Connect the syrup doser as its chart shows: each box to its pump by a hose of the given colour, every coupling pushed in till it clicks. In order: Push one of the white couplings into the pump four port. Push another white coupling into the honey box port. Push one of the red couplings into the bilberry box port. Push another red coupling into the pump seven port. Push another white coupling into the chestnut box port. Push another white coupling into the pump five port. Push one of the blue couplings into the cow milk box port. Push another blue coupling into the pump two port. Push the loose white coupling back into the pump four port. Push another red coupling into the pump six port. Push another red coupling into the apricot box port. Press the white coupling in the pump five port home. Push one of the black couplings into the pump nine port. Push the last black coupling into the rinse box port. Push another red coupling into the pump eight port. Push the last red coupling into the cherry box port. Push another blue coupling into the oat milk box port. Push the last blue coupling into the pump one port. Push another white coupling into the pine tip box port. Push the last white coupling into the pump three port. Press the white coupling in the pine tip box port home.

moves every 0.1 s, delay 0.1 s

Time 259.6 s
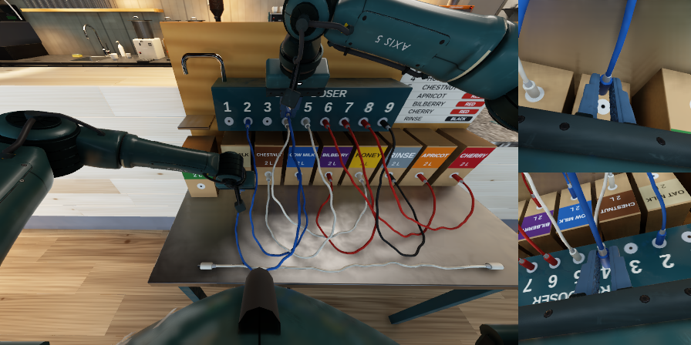C541 R517544354500587550400501500014e584516302 L484614355500587550400500500015e417537307 E500541

R500500500 L500499500
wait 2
L500500500
L497499505
L493498513
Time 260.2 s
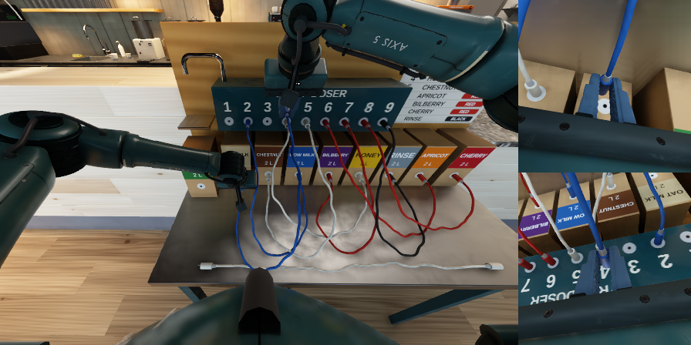C541 R517544354500586550400500500014e584516302 L483614356501587550400500500015e417537307 E500541

L491498518
L492498519501500500500
L495499517
L498499513
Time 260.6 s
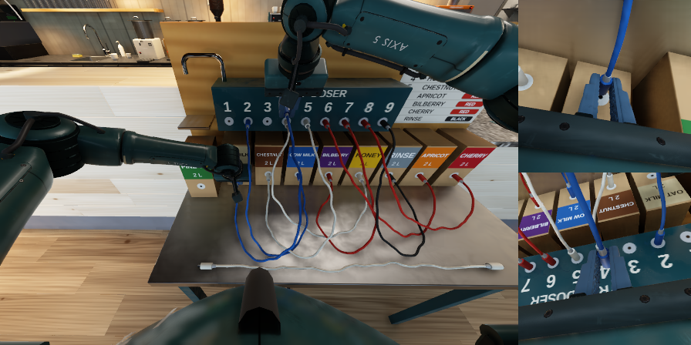C541 R517544354500586550400500500014e585516302 L480613364501586550400500500015e417537306 E500541

L500500510
L499500510
L499500512
L499500514
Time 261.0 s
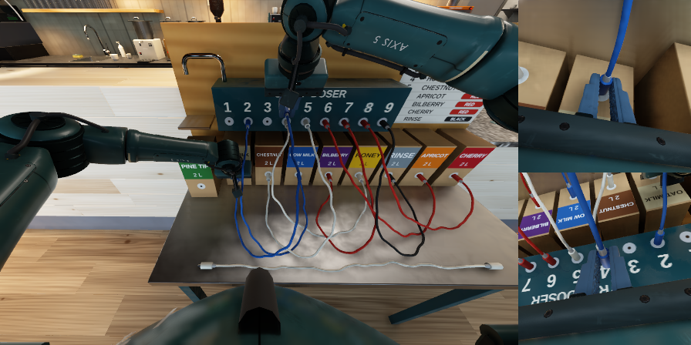C541 R517543354500586550400500500014e585516303 L480613367501587549400501500015e418538307 E500541

L499499514
hold
hold
L499500503
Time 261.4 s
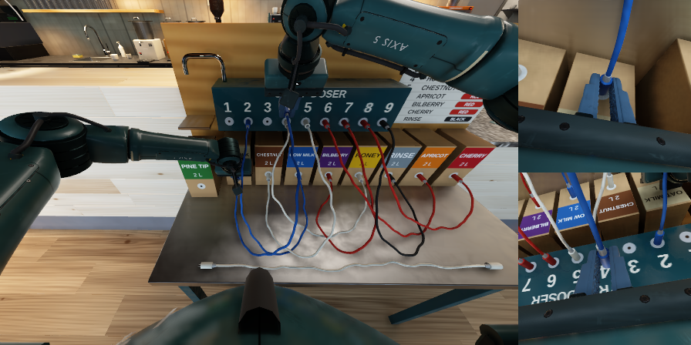C541 R517543354500586550400500500014e585516303 L480612368501587549400500501014e419538308 E500541

L499501498
L500501497
L500501497
hold
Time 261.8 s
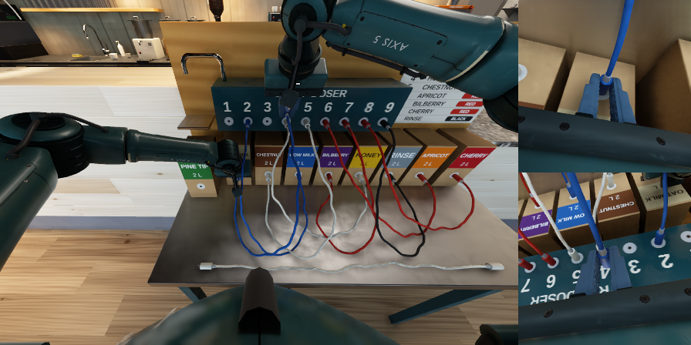C541 R517544354500587550400500500014e585516302 L480613367501586551400501500014e418538307 E500541

hold
L500500500500500500500
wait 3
L500500499500500500511
L500500498
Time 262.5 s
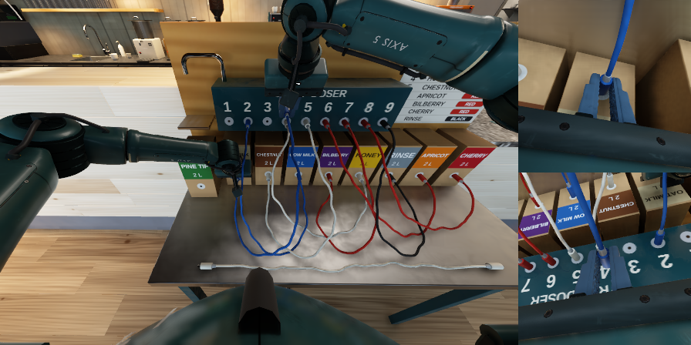C541 R517544354500586550400500500014e585516302 L480613368501586551400501500014e418538307 E500541

L499501497500500501500
L499501499
hold
hold
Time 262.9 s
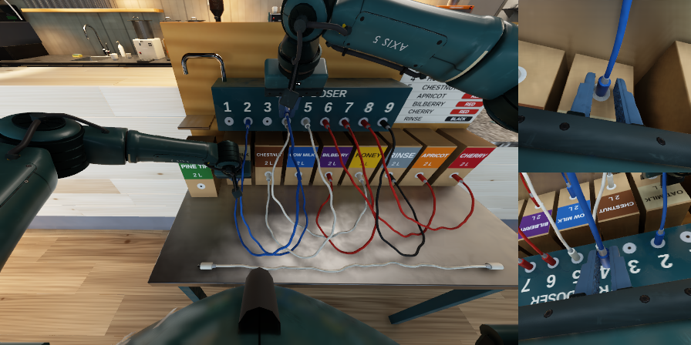C541 R517544354500586550400500500014e585516302 L480613367500586551400500500025e418538307 E500541

L500500501
hold
hold
L500490495
L500480489
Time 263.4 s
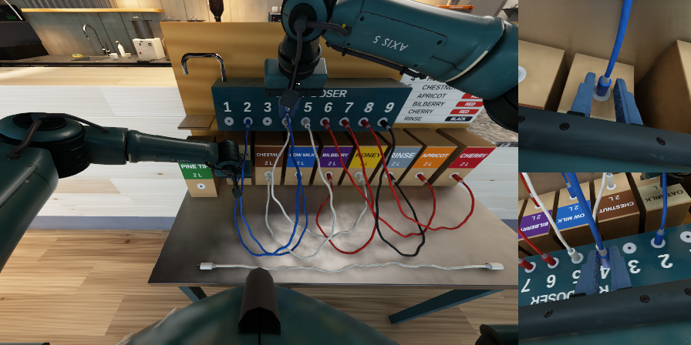C541 R517544354500586550400500500014e585516302 L480613367500586551400500500025e417537307 E500541

L500475481
R499500500 L501476472
R492500500 L501477463
R484501500 L500479457
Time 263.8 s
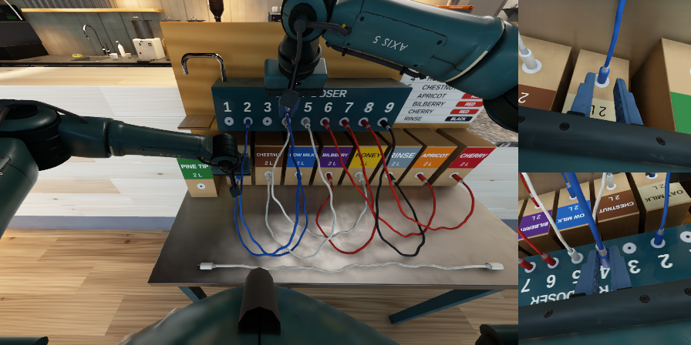C541 R516544354500587550400500500014e583515302 L480602357500586551400500501025e412530304 E500541

R475501500 L497480455499498500500
R469502501 L493481456499497499500
R464502501 L481484462500493499500
R461502501500500501500 L469489470500487500500e480489486
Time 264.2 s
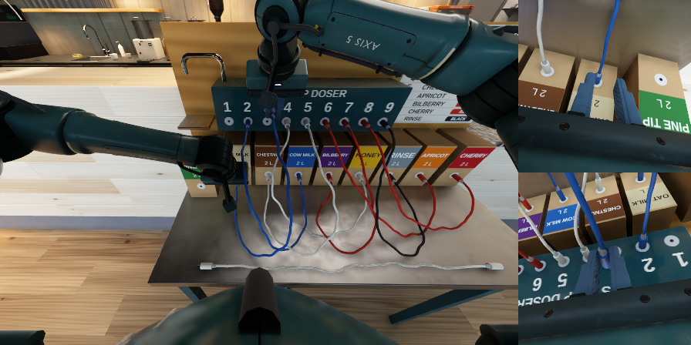C541 R504544354501587550400501500014e572514305 L477593337499586551400501497025e405525299 E500541

R460502501 L461494480499484500500
R460502501 L457498489499483500500
R461503502 L456500494499482500500
R462506503 L457500495499482500500
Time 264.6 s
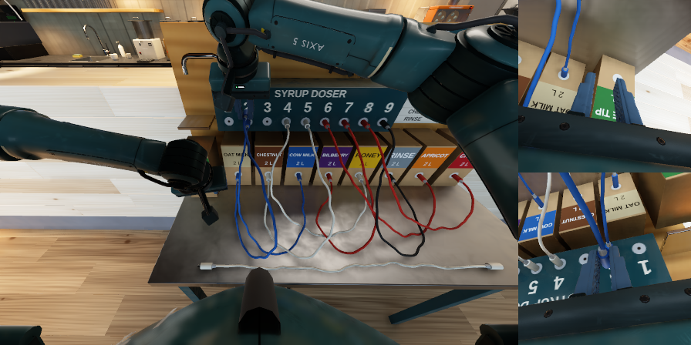C541 R487545355500587550400500501014e555514307 L460591330487586549404501473025e394524292 E500541

R467514505 L457501494499483500500
R474522509 L457501494499483500500
R485526511 L459500494500483501500e480503479
R493527511 L462500494500484501500e483502480
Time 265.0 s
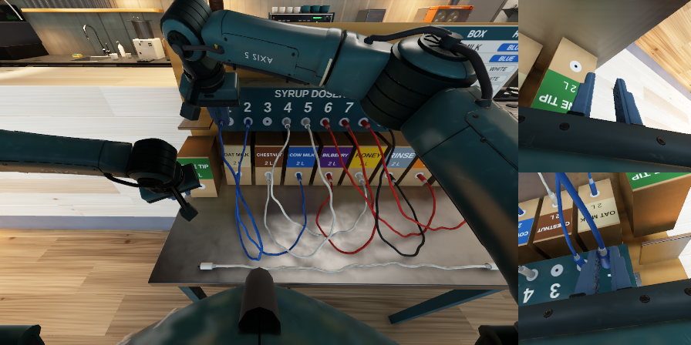C541 R474553358500587550400500501014e543518307 L442591327475587543414501449025e384526282 E500541

R498521509 L470500495500488500500e486502482
R500514506 L480500497499492500500
R500507502 L490500499
hold
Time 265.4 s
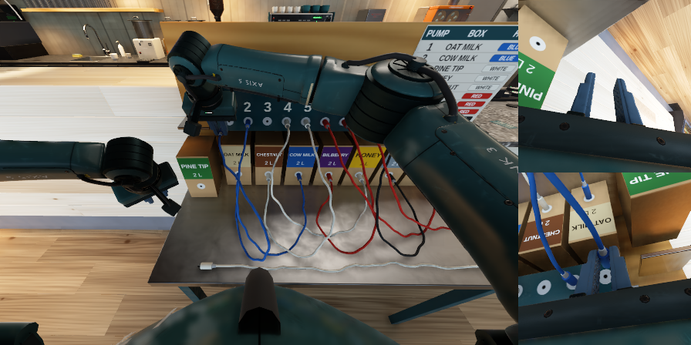C541 R473561361500587550400500500014e543522308 L430591325469587538423500436025e380527276 E500541

L500500500
hold
hold
hold
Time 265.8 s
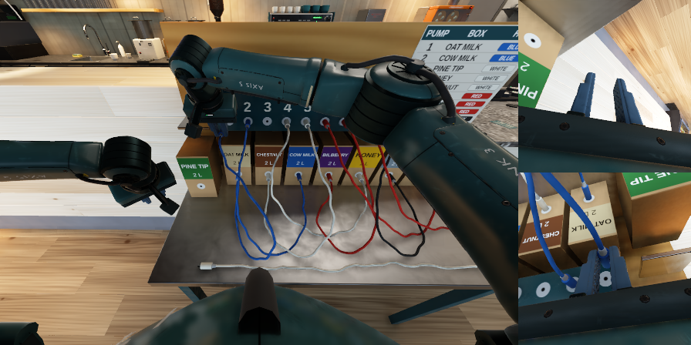C541 R473561361500587550400500500014e543522308 L430591325468587538423500436025e380527276 E500541

hold
hold
hold
R504499509501499500500
R508498517502499500500
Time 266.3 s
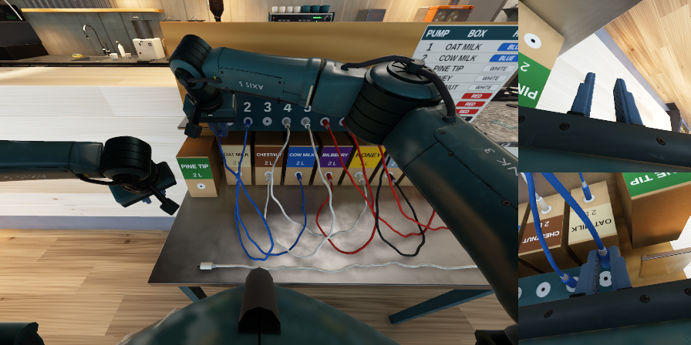C541 R473561362500587550400500500014e543522308 L430591325468587538423500436025e380527276 E500541

R508498520502499500500
R506498518
R503499514501500500500
R501500511
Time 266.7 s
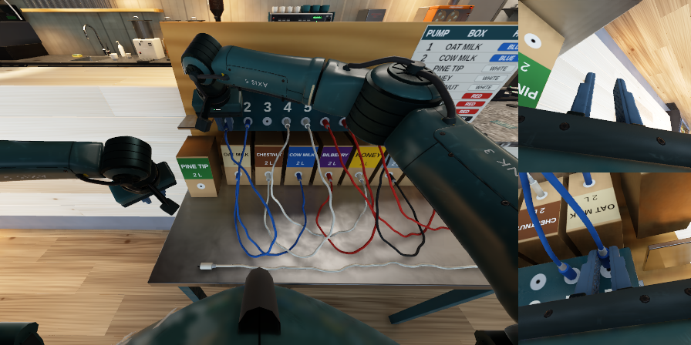C541 R476560370499586552400500499014e543523308 L430591325468587538423500436025e380527276 E500541

R500500509
R501501511 L500500501500499500500
R501501513
R501501515 L500501501500500500500
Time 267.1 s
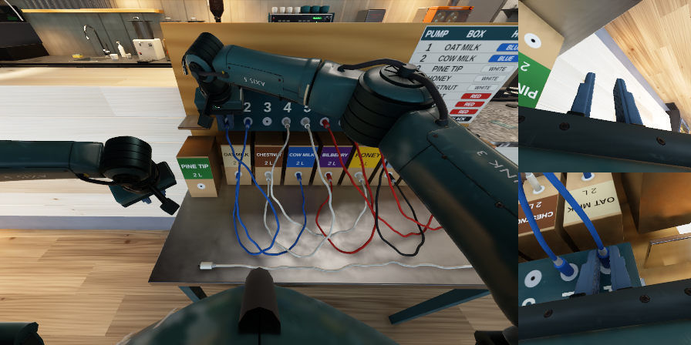C541 R476560373499586551400500499014e540523308 L430591326468587538424500435025e380527277 E500541

hold
R501501511
hold
hold
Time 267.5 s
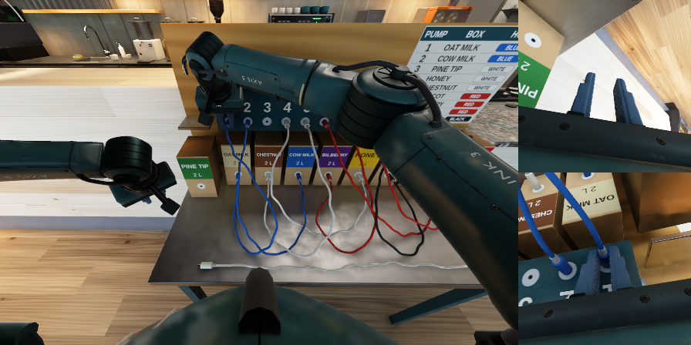C541 R476560374500586550400500499014e539523308 L430591325468587538423500436025e380527277 E500541

hold
R501501504
R501501499
R500501498
hold
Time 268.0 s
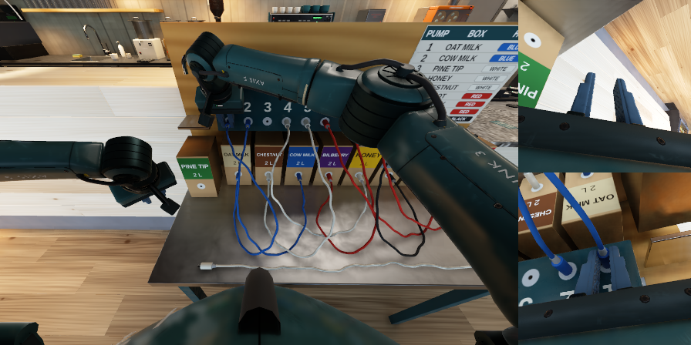C541 R476560373499585552400500499014e541523307 L430591325468587538423500436025e380527276 E500541

hold
hold
R500500498500500500512
hold
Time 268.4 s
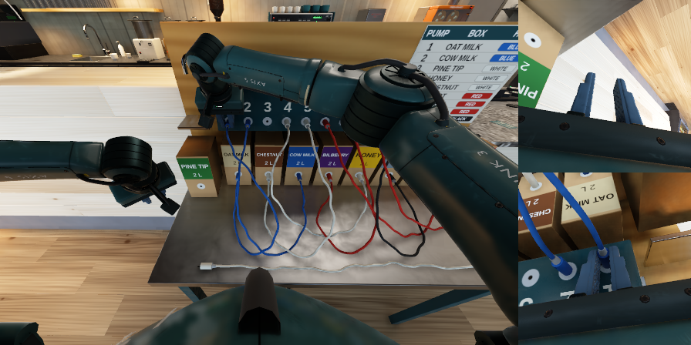C541 R476560373499585553400499499014e542523308 L430591325468587538424500436025e380527276 E500541

R500500499
hold
hold
R500500500
hold
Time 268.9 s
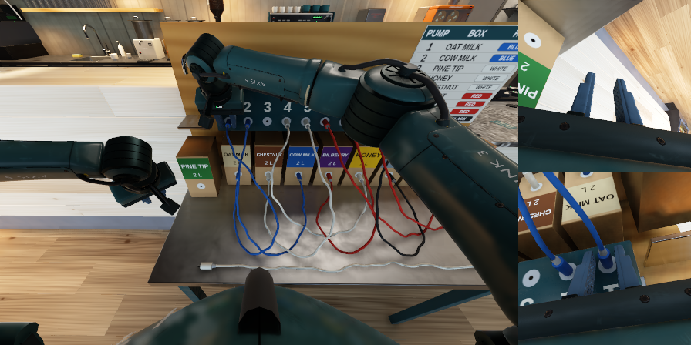C541 R476560373499585553400500499026e541523308 L430591325468587538423500436025e380527276 E500541

hold
R500489495 L501501499500499500500
R502480487500501500500 L502502497500498500500
R506480474500504500500 L504502495500497500500
R510486462499508500500 L505503495500496500500
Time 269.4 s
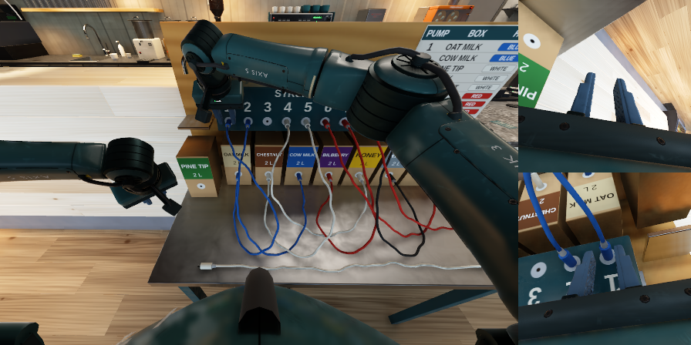C541 R477554366500585553400499502026e544519307 L431592324467587537425500433025e381527278 E500541

R515493454499511500500 L505504494500495500500
R518498450500513500500 L506504493500494500500
R522501449500514500500 L507505492500494500500
R527503451499514500500e520489497 L507505491500493500500
